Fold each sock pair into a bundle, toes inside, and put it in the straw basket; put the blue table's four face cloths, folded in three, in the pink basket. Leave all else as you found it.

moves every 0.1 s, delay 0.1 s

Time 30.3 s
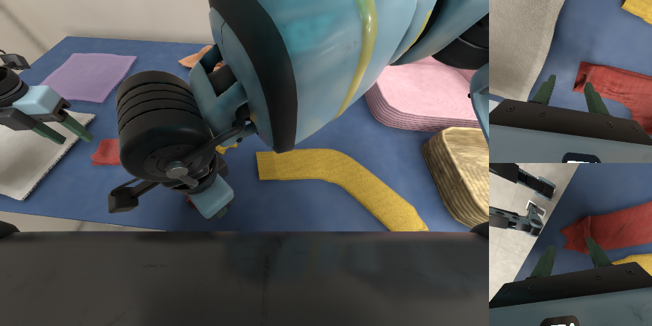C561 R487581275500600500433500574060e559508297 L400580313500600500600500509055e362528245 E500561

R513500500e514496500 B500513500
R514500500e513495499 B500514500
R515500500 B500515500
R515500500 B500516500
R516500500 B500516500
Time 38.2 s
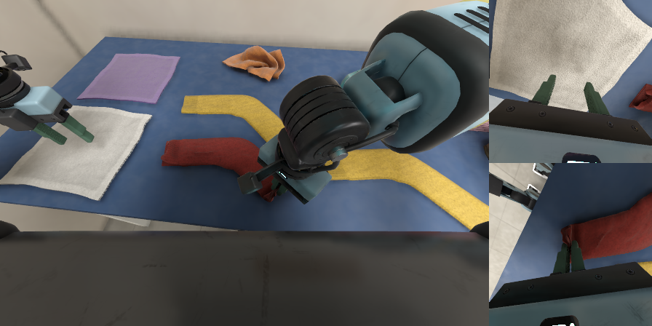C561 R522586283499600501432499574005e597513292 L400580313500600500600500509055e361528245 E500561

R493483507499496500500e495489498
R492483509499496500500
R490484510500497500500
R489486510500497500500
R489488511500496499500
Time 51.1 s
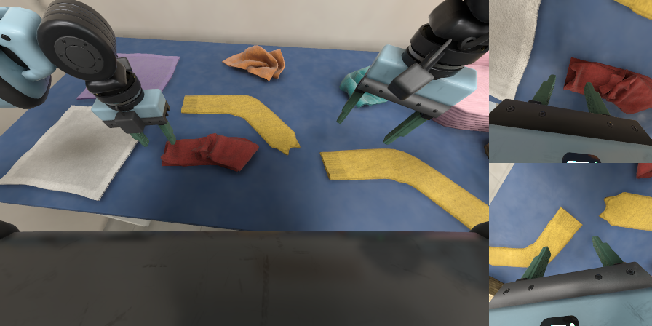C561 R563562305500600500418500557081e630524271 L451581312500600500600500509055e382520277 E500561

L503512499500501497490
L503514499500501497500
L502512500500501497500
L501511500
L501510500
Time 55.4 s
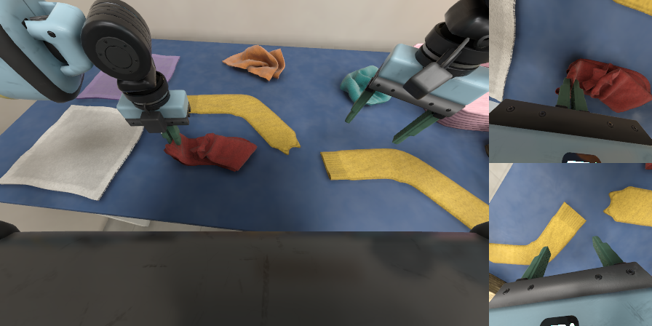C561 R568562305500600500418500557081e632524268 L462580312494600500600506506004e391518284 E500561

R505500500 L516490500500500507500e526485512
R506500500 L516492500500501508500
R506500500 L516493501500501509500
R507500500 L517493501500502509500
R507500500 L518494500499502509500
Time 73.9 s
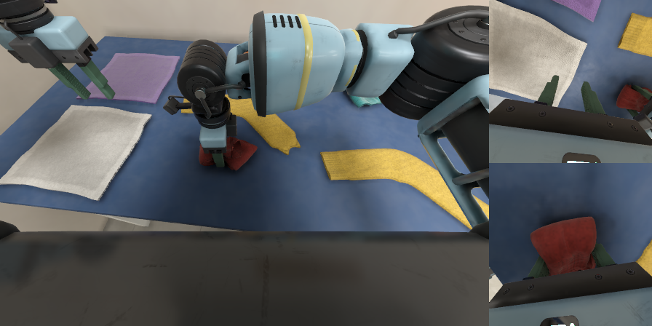C561 R488592311500600500498500600063e564529301 L423559328500600500600500500044e375515267 E500561

R500500500500500500497
hold
hold
hold
R500500500500500500497
hold
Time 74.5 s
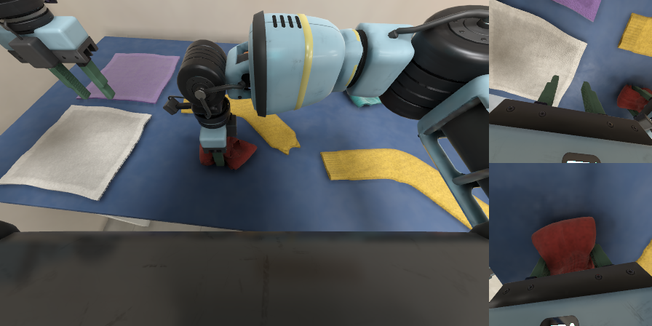C561 R488592311500600500498500600057e564529301 L423559328500600500600500500044e375515267 E500561

R500500500500500500497
hold
R500500500500500500497
hold
R500500500500500500497
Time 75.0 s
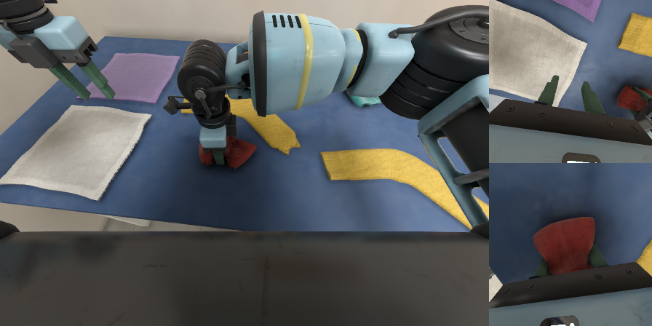C561 R488592311500600500498500600051e564529301 L423559328500600500600500500044e375515267 E500561

hold
hold
hold
R500500500500500500497
hold
R500501500500500500497
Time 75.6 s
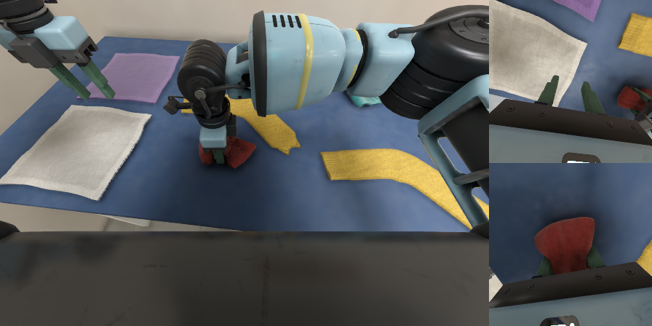C561 R488592311500600500498500600046e564529301 L423559328500600500600500500044e375515267 E500561

hold
R500500500500500500497
hold
hold
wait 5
R500500500500500500497
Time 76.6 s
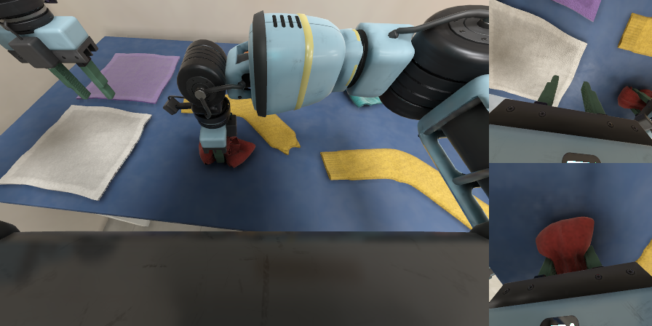C561 R488592311500600500498500600040e564529301 L423559328500600500600500500044e375515267 E500561

hold
R500500500500500500497
hold
hold
hold
R500500500500500500497
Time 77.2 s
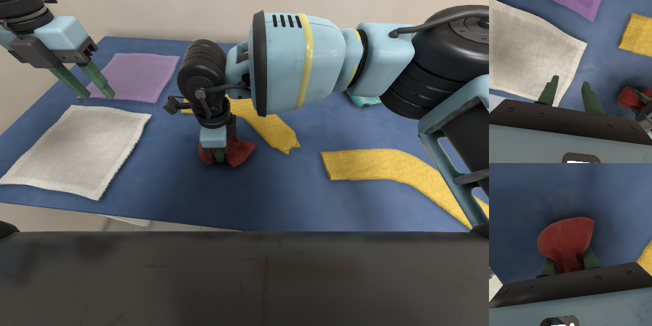C561 R488592311500600500498500600035e564529301 L423559328500600500600500500044e375515267 E500561

hold
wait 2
R500499501
R500497501
R500493500
R500490499
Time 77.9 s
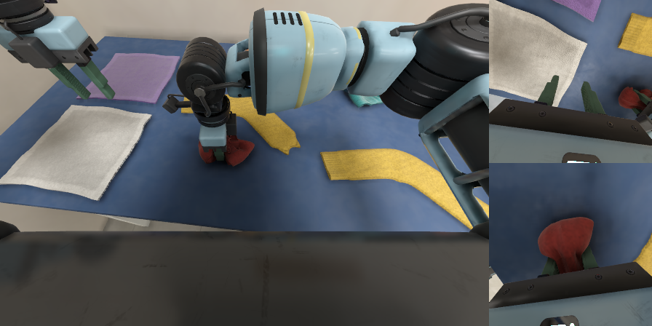C561 R488591311500600500498500600032e564528301 L423559328500600500600500500044e375515267 E500561

R500487499
R502485500
R505483500
R509480499
R514476498
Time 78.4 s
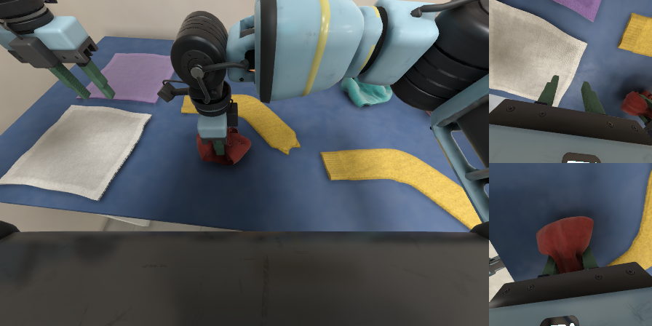C561 R490583311500600500498500600032e566525301 L423559328500600500600500500044e375515267 E500561

R517473497
R514479497
R507489499
hold
hold
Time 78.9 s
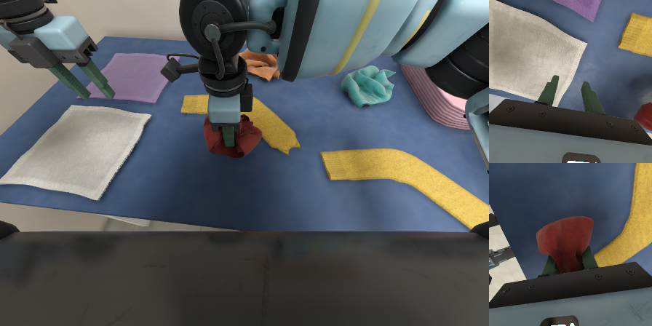C561 R496573310499600500498500600032e572519300 L423559328500600500600500500044e375515267 E500561

hold
hold
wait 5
R507494499
R513488498500500500497
R516484497e515489496
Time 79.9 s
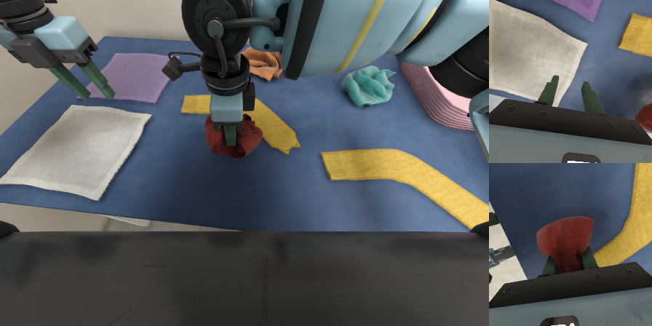C561 R498571309500600500498500600032e573519300 L423559328500600500600500500044e375515267 E500561

R516484497e515487495
R515485497500500499497e515489495
R514487497e513493496
R509491498500500500497e508498498
Re504499499
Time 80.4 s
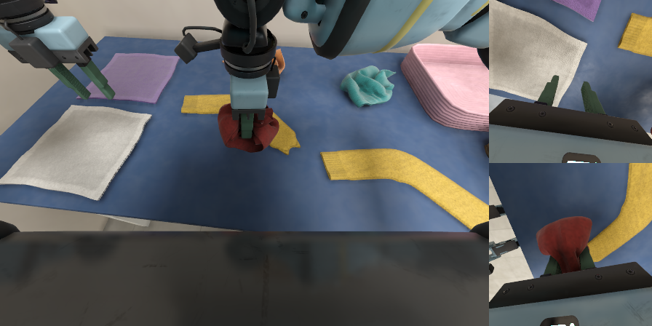C561 R505564308500600500498500600024e581514297 L423560328500600500600500500044e375515267 E500561

hold
hold
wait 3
B500499500
B500497500
B499496500
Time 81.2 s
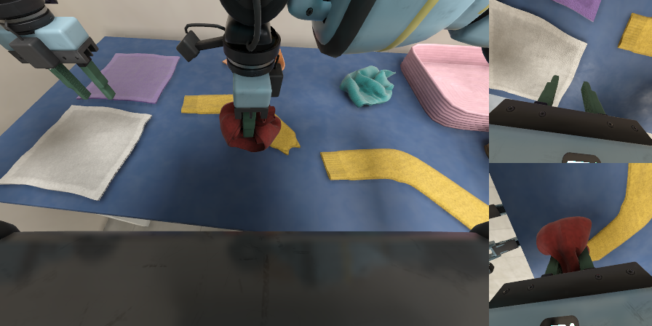C561 R506564308500600500498500600024e582513297 L423560328500600500600500500044e375515267 E500561

B499495500
B499493500
B499492500
B498491500
B498491500
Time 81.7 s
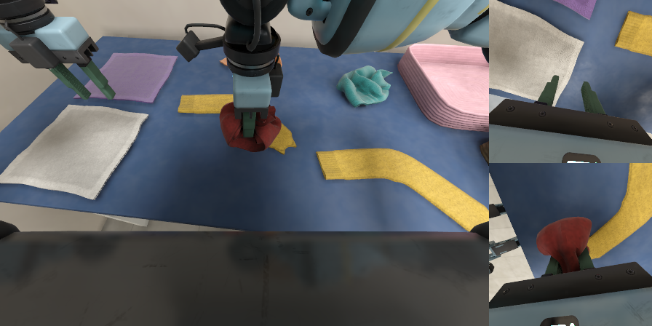C561 R506564308500600500498500600024e582513297 L423560328500600500600500500044e375515267 E500561

B499490500
B499490500
B498490500
B498490500
B499490500
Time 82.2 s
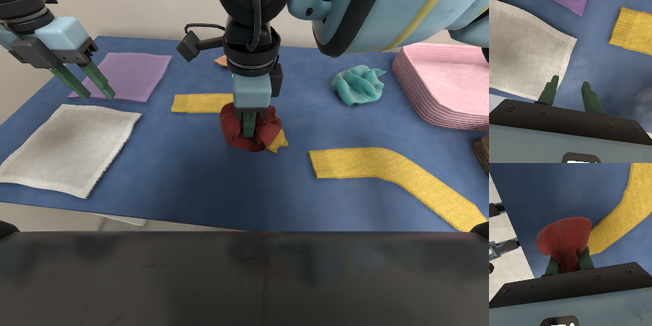C561 R506564308500600500498500600024e582513297 L423560328500600500600500500044e375515267 E500561

B499491500
B499492500
B499492500
B499493500
B499495500
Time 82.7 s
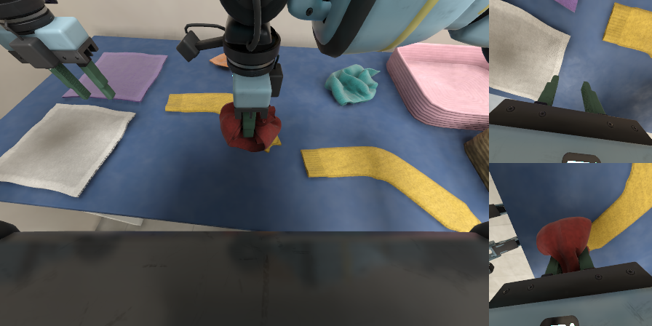C561 R506564308500600500498500600024e582513297 L423560328500600500600500500044e375515267 E500561

B499497500
B499498500
hold
B500499500
B500498500
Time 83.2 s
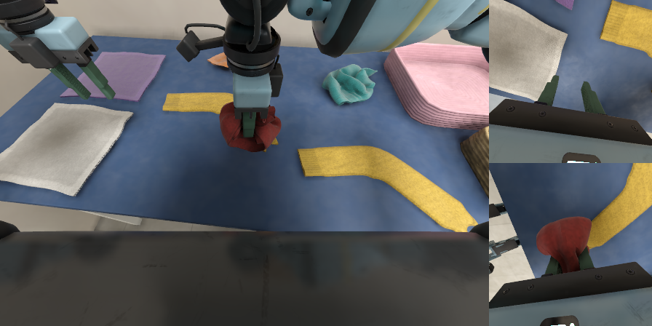C561 R506564308500600500498500600024e582513297 L423560328500600500600500500044e375515267 E500561

B500496500
B499495500
B499493500
B499492500
B499492500
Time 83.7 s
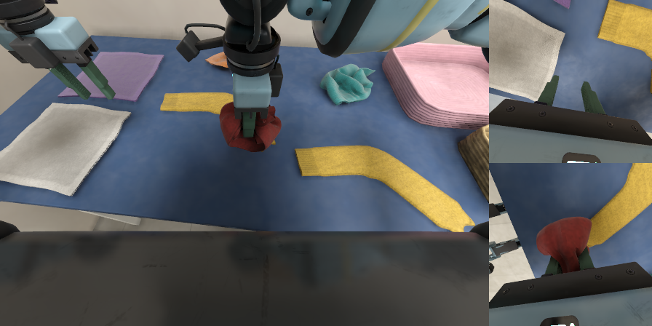C561 R506564308500600500498500600024e582513297 L423560328500600500600500500044e375515267 E500561

B498491500
B498490500
B498490500
B499490500
B499490500
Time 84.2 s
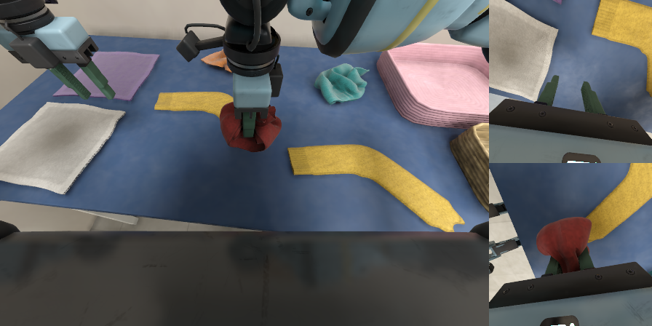C561 R506563308500600500498500600024e582513297 L423560328500600500600500500044e375515267 E500561

B499490500
B498491500
B498491500
B499492500
B499494500
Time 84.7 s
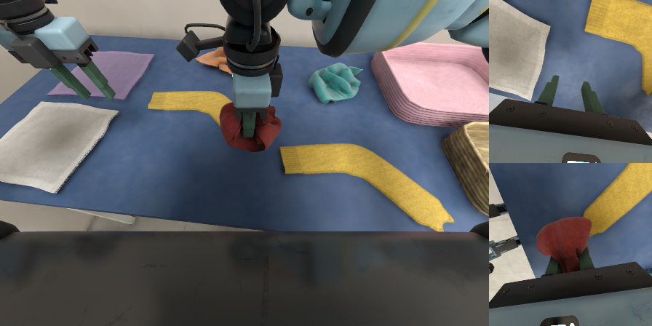C561 R506564308500600500498500600024e582513297 L423560328500600500600500500044e375515267 E500561

B499495500
B499496500
hold
B500499500
B500497500
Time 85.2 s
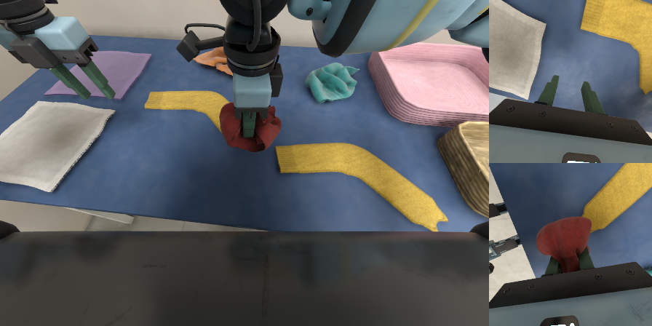C561 R506563308500600500498500600024e582513297 L423560328500600500600500500044e375515267 E500561

B499494500
B499494500
hold
hold
hold
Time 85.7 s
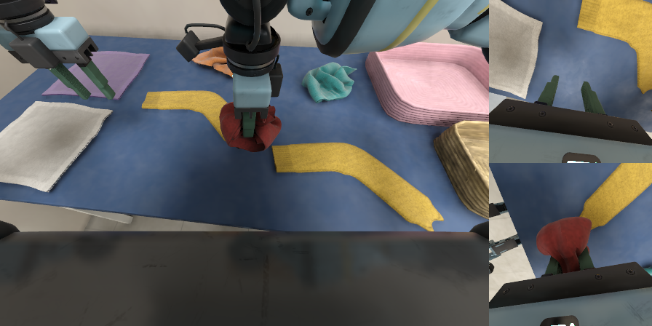C561 R506563308500600500498500600024e581514297 L423559328499600500600501500044e375515267 E500561

hold
hold
R517499502
R534497504
R542496505
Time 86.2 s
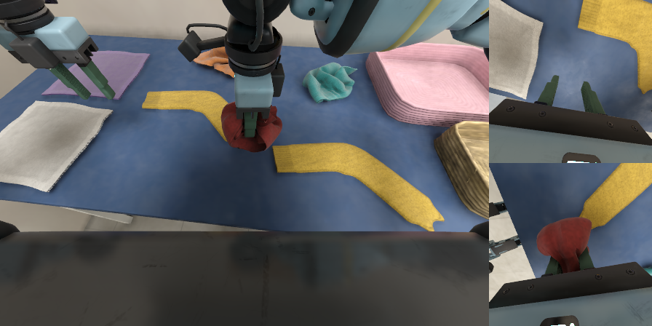C561 R508563308500600500498500600024e584514297 L423560328500600500600500500044e375515267 E500561

R541497504
R540497503
R540497503e534501484
R540497502e533500482
R540497501
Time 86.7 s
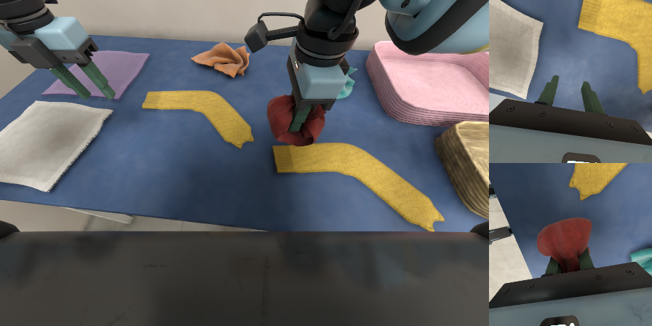C561 R530562310500600500498500600024e604515290 L423560328500600500600500500044e375515267 E500561

R540496501
R540497501500500499500
R540497501
R540497501
R540497500e525504476
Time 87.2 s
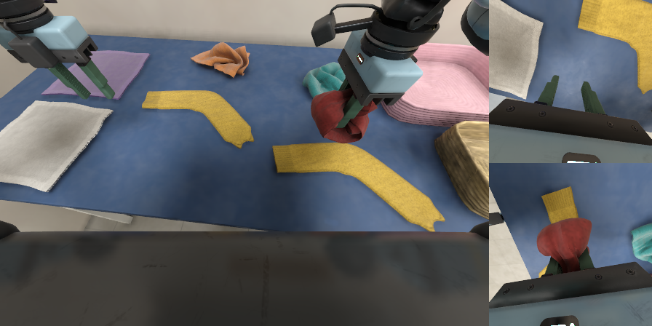C561 R552560310500600500498500600024e621518279 L423559328500600500600500500044e375515267 E500561

R540497499500501500500e524502474
R540497498
R540498497500501499500
R539497496500501499500
R540497496
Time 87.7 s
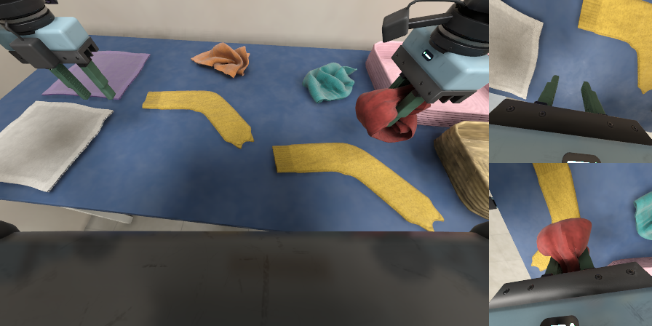C561 R574559309500600500499500600024e634521265 L423560328500600500600500500044e375515267 E500561

R540497495500501500500
R540497494
R540497493500501499500
R540497493500501499500
R539497493
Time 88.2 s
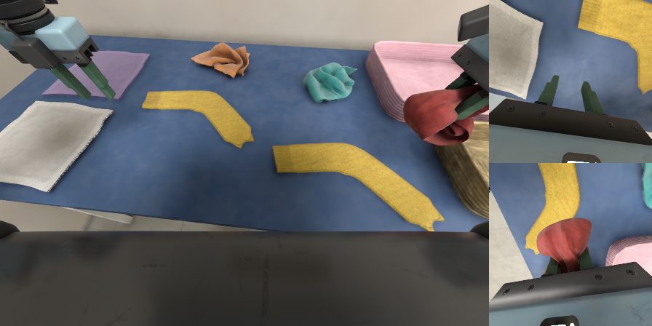C561 R595557306500600500501500600024e642525250 L423560328500600500600500500044e375515267 E500561

R539498493500502500500
R540498492
R540498493
R540499493500501499500
R540500493
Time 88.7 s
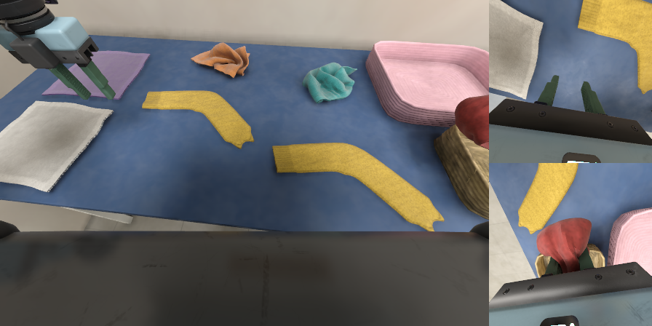C561 R617556302500600500503500600024e647529237 L423560328500600500600500500044e375515267 E500561

R540500494
R539500494500501500500
R539501494500502500500
R540501493
R540502493500501499500
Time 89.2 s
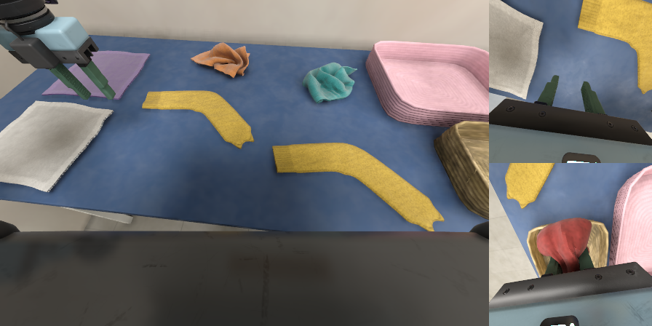C561 R638556298500600500505500600024e649531229 L423560328500600500600500500044e375515267 E500561

R540502494500501499500
R539503494500502499500
R539503493
R540504493
R540504493500501500500
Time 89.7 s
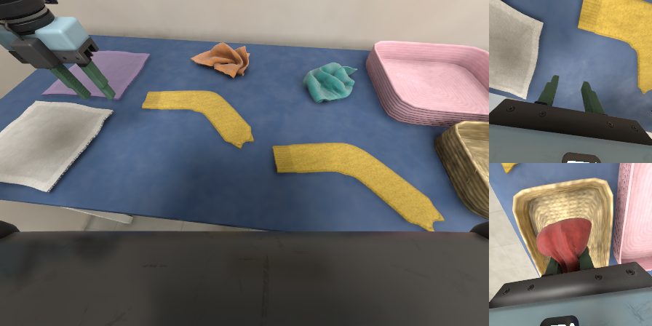C561 R659557294500600500507500600024e649532224 L423560328500600500600500500044e375515267 E500561

R539504493500502500500
R539504493501502499500
R539505493
R537505493500501499500
R523503496
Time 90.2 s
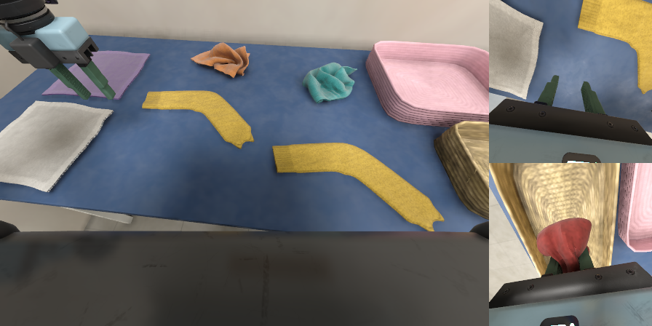C561 R681560290500600500510500600024e649532226 L423560328500600500600500500044e375515267 E500561

R508501499
hold
hold
hold
hold
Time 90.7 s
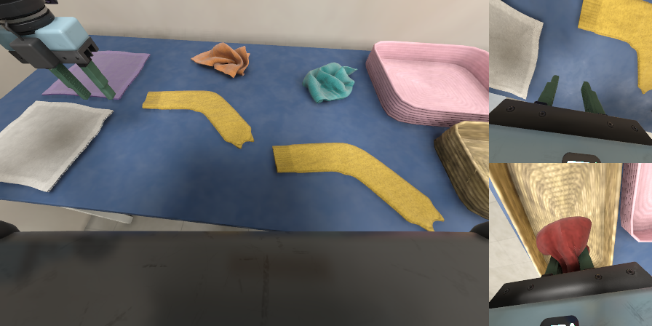C561 R687561289500600500510500599024e649532227 L423560328500600500600500500044e375515267 E500561

hold
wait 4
R504511498
R508523496
R510527495
R509525496
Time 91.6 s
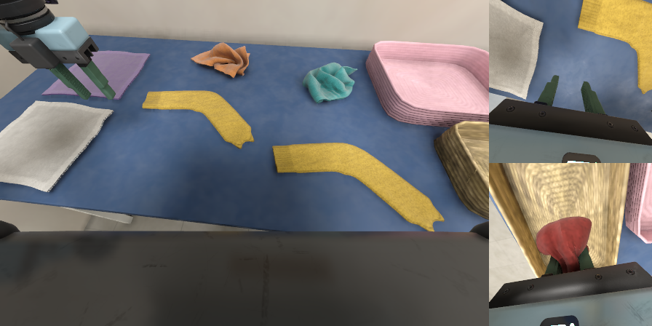C561 R689567288500600500510500599024e649533226 L423560328500600500600500500044e375515267 E500561

R506522497
R504520498
R503519498
R502517498
R501516499
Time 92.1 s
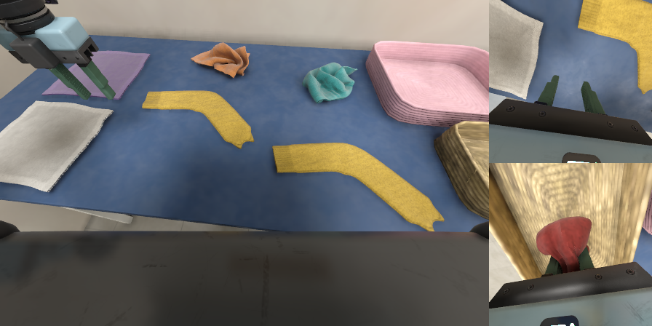C561 R692578287500600500510500599024e649534223 L423560328500600500600500500044e375515267 E500561

R501515500
R500513500
R501512499
R501511499
R500509499
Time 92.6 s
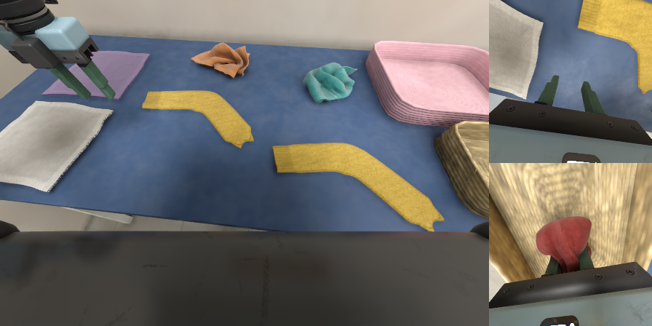C561 R692586286500600500510500599024e649535222 L423560328500600500600500500044e375515267 E500561

hold
R500501500
hold
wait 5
R500501500500500500514
R500502500500500500528
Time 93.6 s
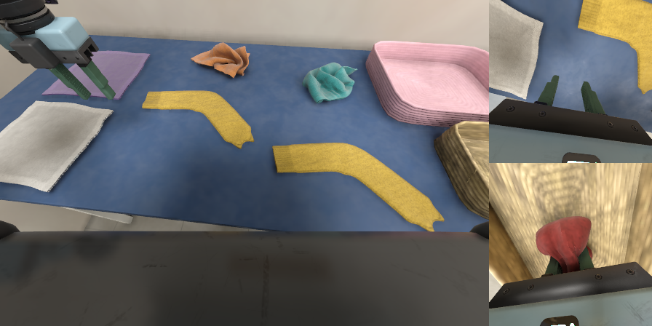C561 R692588286500600500510500599024e649535222 L423560328500600500600500500044e375515267 E500561

hold
R500501500
hold
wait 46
R500500500500500500513
hold
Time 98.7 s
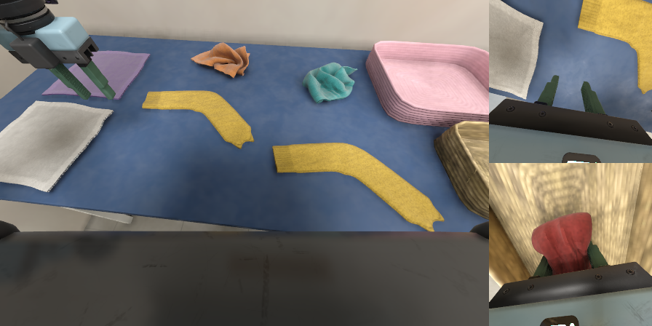C561 R692588286500600500510500599052e649535222 L423560328500600500600500500044e375515267 E500561

hold
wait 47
R500500500500500500513
R500501500
hold
hold
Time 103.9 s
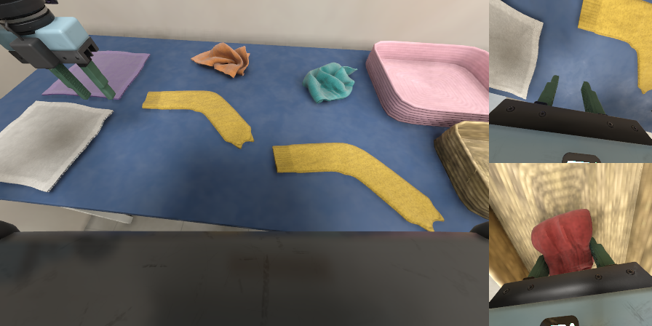C561 R692588286501600500510500599065e649535222 L423560328500600500600500500044e375515267 E500561

hold
hold
R500500500500500500513
hold
hold
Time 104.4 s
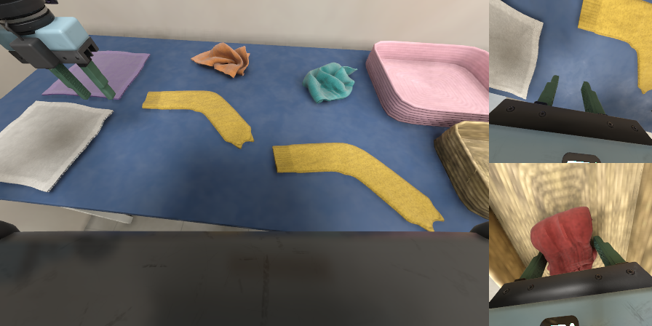C561 R692588286500600500510500599091e649535222 L423560328500600500600500500044e375515267 E500561

hold
R500500500500500500514
hold
hold
hold
R500498500
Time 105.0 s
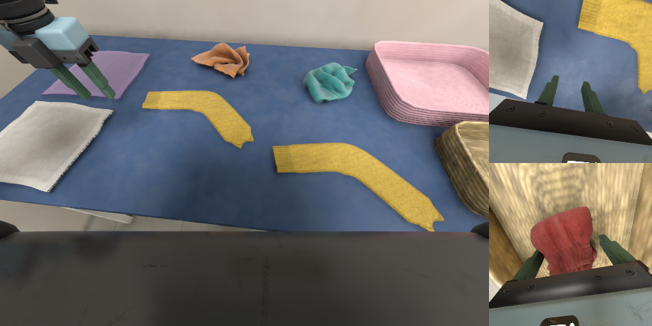C561 R692588286500600500510500599105e649535222 L423560328500600500600500500044e375515267 E500561

R500492500
R500483500500500500503
R500473500
R500467500
R499467500
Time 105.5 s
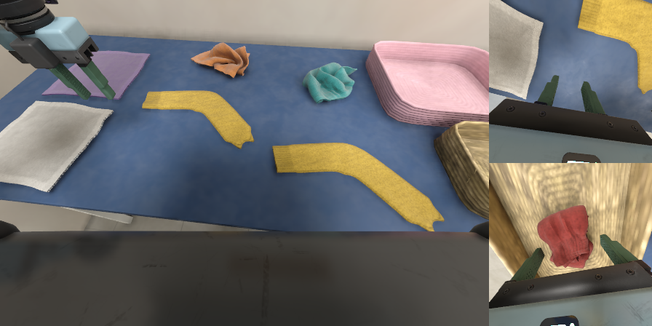C561 R692580286500600500510500599108e649534222 L423560328500600500600500500044e375515267 E500561

R498470500
R497471501
R496472501
R495472502
R495474502
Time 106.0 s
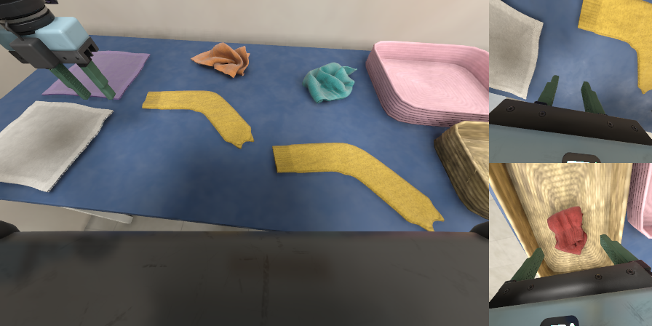C561 R691563287500600500510500599108e649533226 L423560328500600500600500500044e375515267 E500561

R497484501
hold
hold
hold
R500500500
R497500501500500500496 L500500501
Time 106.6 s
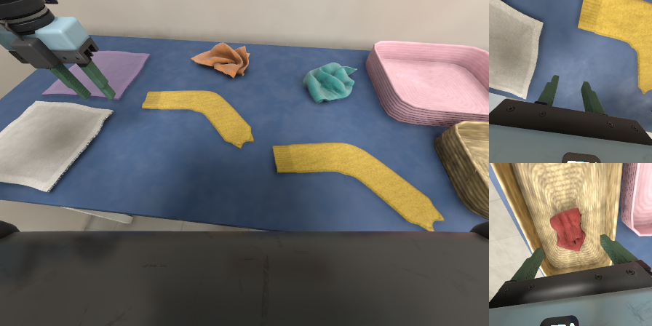C561 R689558287500600500510500599108e649532228 L423560328500600500600500500044e375515267 E500561

R480498505500498500500 L500500504
R463497509500497500495 L500500508
R454496511500496500500 L500501510
R453496511500495501497 L500501511500500500497
R453496511500495501500 L500501510500500500497
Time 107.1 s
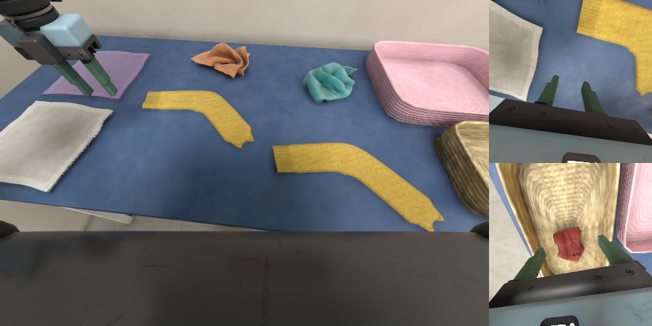C561 R674556291501600500505500600097e649532225 L423560331500600500600500500044e377515269 E500561

R453497512500496501496 L500501510
R452498512500496501500 L500501510
R452498511500495501497 L500501510
R453499511500495500500 L500502510
R454499510500495500496 L500502510
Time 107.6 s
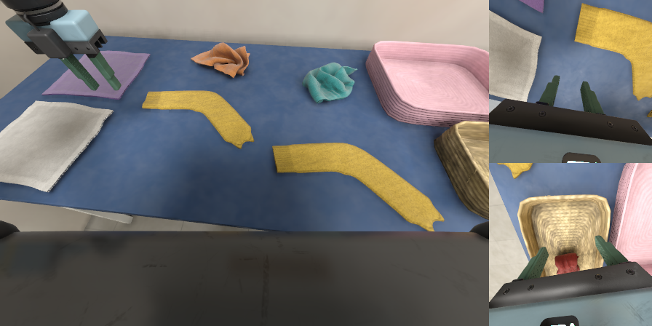C561 R649555297501600500497500600090e649532226 L423560336500600500600500500041e380515273 E500561

R453500510500495501500e498496514 L500502510e504500503
R453500510500496501496e497495516 L500501510e506498505
R453500511500495501500e496496520 L500502510
R454501510500495501495e495498523 L500503510
R454501510500495501500e494498524 L500502510
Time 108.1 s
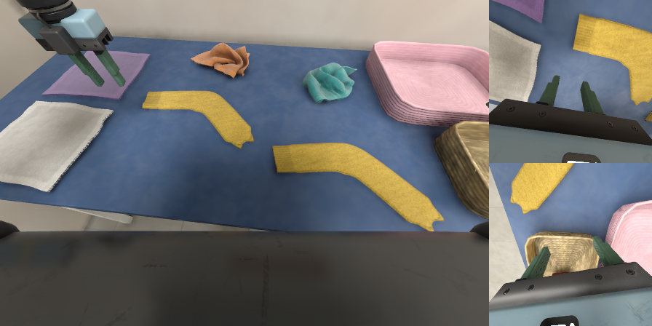C561 R624555303501600500488500599078e648531235 L423562342500600500600500500041e383515276 E500561

R453502510500494500496e491496527 L499503510500500500497
R452503511500494500500e490495529 L499504510
R453503511500495501496 L500504510
R453503510500495501500 L500504510
R453504510500495500495 L500504510
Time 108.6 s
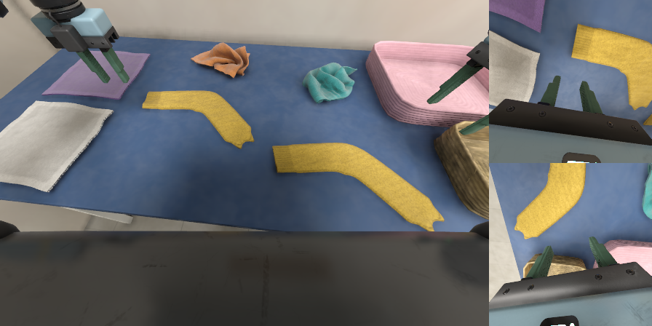C561 R599556308500600500478500598069e643529250 L423563347500600500600500500038e386516279 E500561

R453505510500495500500 L500505510
R453505510500494501496 L500505510
R454505509500494501500e479497531 L500505509
R454505508500495500495e477492530 L500505509
R454505508500495500500e475489529 L500506509
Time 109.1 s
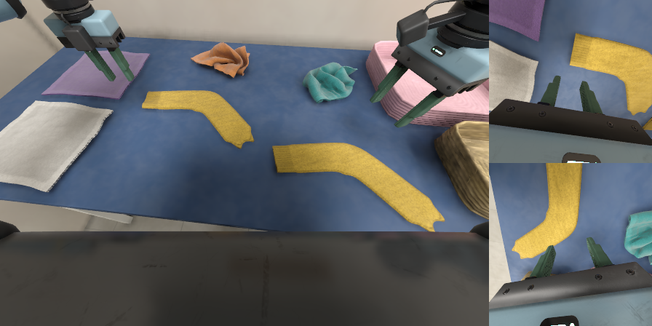C561 R573559314501600500468500595056e633528268 L423566352500600500600500500038e389517282 E500561

R454505508500495501496e473490528 L500506509
R455507507500495501500e471495527 L500507508
R455508506500494500497e469497527 L500507508
R455507506500494500500e467498525 L500507508
R455507505501495501500e468500522 L500507507500499499500
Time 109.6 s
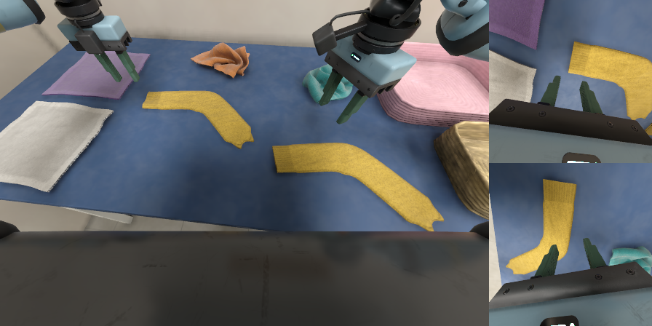C561 R549562318501600499459501591048e617524283 L423570357500600500600500500038e393519285 E500561

R455511504501495501500e467504521 L500508506
R456514504501495501496e466503519 L500509506501500499500
R456517504501496501500 L500510507501500499500
R457519504501496501500 L500510507
R457522503501495501500 L501512506500500499500
